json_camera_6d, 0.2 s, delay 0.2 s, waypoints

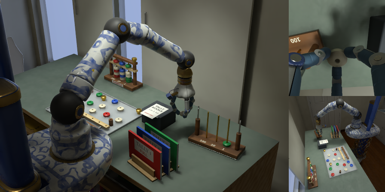R 170 72 1740, 2 87 49, -20 -48 86, 28, tips 0 -20 146, 19 11 146, -21 12 146. Base. Camera 1029, -1 -87 -49
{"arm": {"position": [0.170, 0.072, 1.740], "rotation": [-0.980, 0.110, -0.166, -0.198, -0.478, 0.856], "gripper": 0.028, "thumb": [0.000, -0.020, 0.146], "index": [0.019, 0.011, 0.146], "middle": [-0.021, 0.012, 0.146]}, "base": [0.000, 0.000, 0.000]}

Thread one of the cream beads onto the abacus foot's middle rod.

{"arm": {"position": [0.214, -0.010, 1.661], "rotation": [-0.966, 0.139, -0.218, -0.258, -0.470, 0.844], "gripper": 0.014, "thumb": [0.000, -0.009, 0.142], "index": [0.006, 0.003, 0.140], "middle": [-0.008, 0.004, 0.140]}, "base": [0.000, 0.000, 0.000]}
